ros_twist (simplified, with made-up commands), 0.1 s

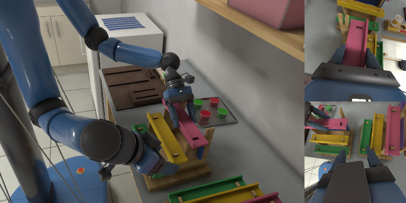R 423 -468 258, 66 29 -70, 41 -91 0, 64. L 553 -256 183, 14 -72 -68, -98 -18 -1, 59. Base. Camera 300 -854 738, 17 78 -60, 98 -18 5

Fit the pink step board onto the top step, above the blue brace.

right_twist: {linear: {x: 0.000, y: 0.000, z: 0.000}, angular: {x: 0.00, y: 0.00, z: 0.00}}
right_gripper: {position: 0.064}
left_twist: {linear: {x: -0.003, y: 0.001, z: -0.025}, angular: {x: 0.00, y: 0.00, z: 0.00}}
left_gripper: {position: 0.049}
cmd_vel: {linear: {x: 0.000, y: 0.000}, angular: {z: 0.00}}
